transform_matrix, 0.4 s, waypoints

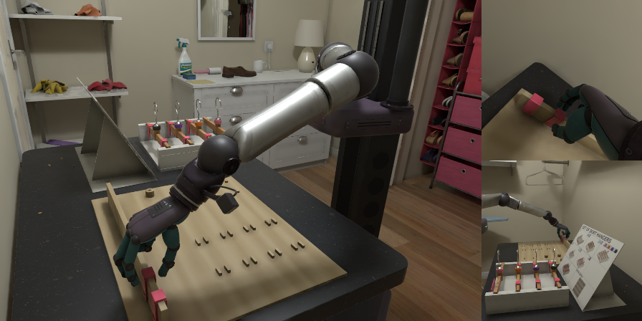R 653 467 806, 14 3 -99, 97 21 14, 35, tips 15 22 124, 24 71 125, 6 71 125, -10 40 66, -21 39 60. Base. Camera 649 987 1223, -27 -89 -37, -96 28 3
matrix: -0.215 0.967 0.137 0.653 0.977 0.213 0.027 0.467 -0.003 0.139 -0.990 0.806; gripper: 0.035; thumb: 0.015 0.022 0.124; index: 0.024 0.071 0.125; middle: 0.006 0.071 0.125; ring: -0.010 0.040 0.066; little: -0.021 0.039 0.060
base: 0.000 0.000 0.000

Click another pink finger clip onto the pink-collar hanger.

matrix: -0.215 0.967 0.137 0.653 0.977 0.213 0.029 0.467 -0.001 0.140 -0.990 0.805; gripper: 0.027; thumb: 0.015 0.026 0.124; index: 0.024 0.067 0.125; middle: 0.006 0.067 0.125
